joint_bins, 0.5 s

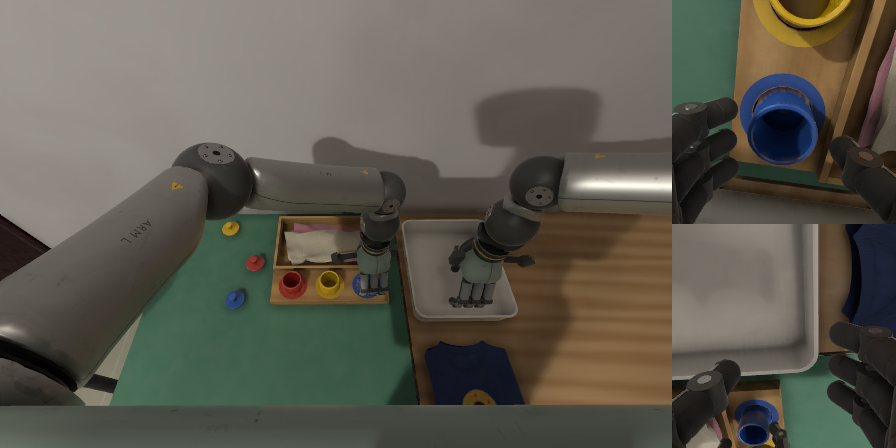R joints 97 55 -123 121 -64 -10 -28, 411 -277 173, 0 2 -100, -100 -1 0, 59, tips 0 -39 145, 23 38 147, 0 38 146, -23 37 146. L joints 76 -8 -111 67 -68 -5 -8, 474 -85 82, -1 1 -100, 99 10 -1, 63, tips 0 41 145, 23 -39 147, 0 -40 147, -23 -39 146. Torso joints 883. Base. Camera 128 -3 799, 58 0 -82, 0 -100 0

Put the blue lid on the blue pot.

128 128 128 128 128 128 128 120 128 128 128 128 128 128 128 128 128 128 128 128 139 171 125 181 131 122 135 90 128 120 128 128 136 128 128 135 128 128 136 128 128 128 128 128
